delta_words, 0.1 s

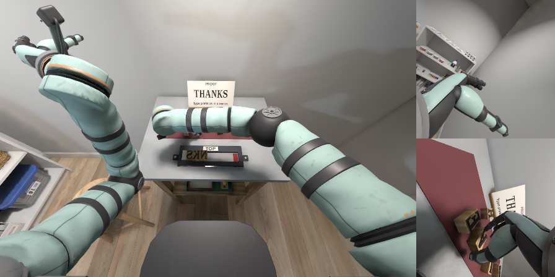R -44 475 372, 53 85 -2, 2 1 100, 34, tips 13 7 105, 12 71 106, 5 36 62. L -334 130 342, -21 3 98, 98 0 21, 81, tips 13 10 103, 18 -89 104, 3 -89 105. Base. Head 0 45. Camera 499, 0 83 56, 100 0 0

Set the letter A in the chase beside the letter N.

R right 0 close 5t500505500i500496500m499500500 L right 0 tipaway 0 B500500500 E500500
